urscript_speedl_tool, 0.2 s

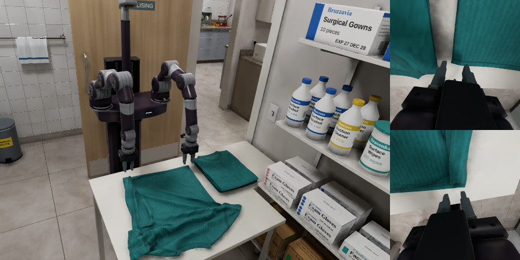R -274 944 1198, -3 100 4, -87 -1 -50, 28. L 59 967 1346, -1 100 0, -93 -1 -37, 40. Base. Camera 1815, 5 48 87, 99 -10 0

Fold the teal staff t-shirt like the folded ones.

speedl(in_tool([0.021, -0.003, 0.040, 0.00, 0.00, 0.00]), a=5) # right
rq_move(182) # right
speedl(in_tool([0.002, 0.001, 0.029, 0.02, 0.00, 0.00]), a=5) # left
rq_move(146) # left
set_base([0.000, 0.000, 0.00])
